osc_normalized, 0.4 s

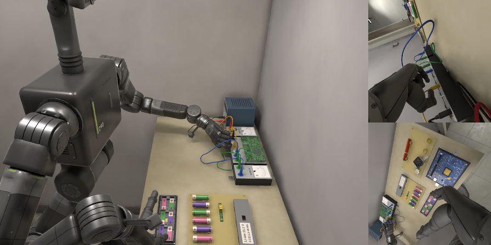R 302 -264 252, 19 94 -29, 23 -33 -92, 96, tips 15 -12 123, 21 106 124, 4 106 125, -13 107 122, -28 104 102. L 489 359 67, 92 14 -36, -15 99 0, 10, tips 17 -29 107, 18 -65 108, 6 -44 74, -10 -40 65, -22 -39 59. Base. Camera 441 -748 835, -13 84 -52, 99 16 1

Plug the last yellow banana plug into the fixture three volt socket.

[-0.005, 0.000, 0.001, 0.000, 0.000, 0.000, -1.00, 0.000, 0.000, 0.000, 0.000, 0.000, 0.000, 0.000, 0.000, 0.000, 0.000, 0.000, 0.000, 0.000, 0.000, 0.000, -0.320, 0.012, 0.129, -0.022, 0.142, 0.140, 0.81, 0.000, 0.000, 0.000, 0.000, 0.000, 0.000, 0.000, 0.000, 0.000, 0.000, 0.000, 0.006, 0.000, 0.000, 0.000, 0.000, 0.000, 0.000]
